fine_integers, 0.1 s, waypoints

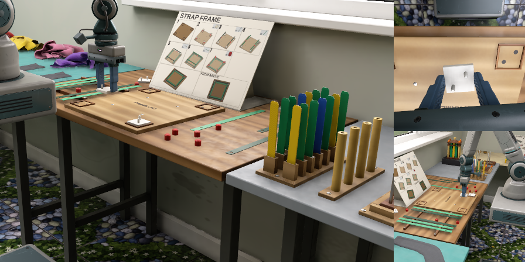R 379 -56 85, 0 -1 -100, -8 100 -1, 45. Base. Camera -492 -1229 422, 70 65 -31, 69 -72 3
37905,-5607,8465,1237,-31390,124,4498,0,0,0

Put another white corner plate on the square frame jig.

36651,1851,8430,845,-31379,71,3499,-1,1,1
